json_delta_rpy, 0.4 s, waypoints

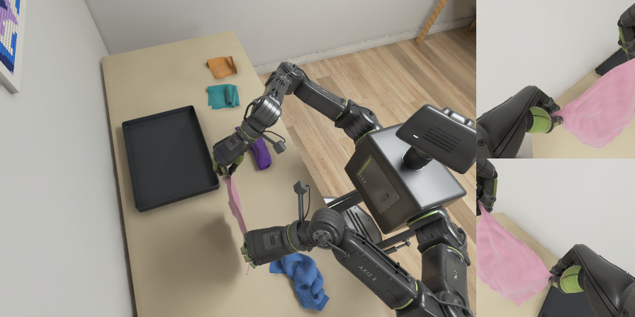R 568 -138 1084, 15 11 -98, 97 17 17, 0, tips 13 39 125, 20 50 125, 4 49 125, -13 47 122, -27 49 110. L 570 85 1091, 16 -11 -98, -97 16 -18, 0, tips 16 -42 125, 22 -54 126, 4 -46 125, -13 -47 122, -28 -49 110. Base. Camera 669 256 1835, -17 -49 -85, -95 32 0

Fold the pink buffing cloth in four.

{"right": {"position": {"x": -0.1, "y": 0.0, "z": 0.1}, "thumb": {"thumb_x": 3.5, "thumb_y": 20.3, "thumb_z": -7.5}, "index": {"index_x": -0.8, "index_y": -11.7, "index_z": -4.2}, "middle": {"middle_x": 0.8, "middle_y": -3.7, "middle_z": -1.6}, "ring": {"ring_x": 0.0, "ring_y": -0.1, "ring_z": 0.0}, "little": {"little_x": 0.0, "little_y": 0.7, "little_z": 0.0}}, "left": {"position": {"x": -0.2, "y": -0.1, "z": -0.1}, "rotation": {"roll": -0.4, "pitch": 0.0, "yaw": -0.7}, "thumb": {"thumb_x": 0.7, "thumb_y": -20.1, "thumb_z": -8.2}, "index": {"index_x": -1.7, "index_y": 12.2, "index_z": -4.9}, "middle": {"middle_x": 0.8, "middle_y": 4.2, "middle_z": -2.3}, "ring": {"ring_x": 0.0, "ring_y": -0.5, "ring_z": 0.0}, "little": {"little_x": 0.1, "little_y": -0.7, "little_z": -0.8}}, "base": {"forward": -0.2, "left": -0.5, "turn_left": -0.1}}
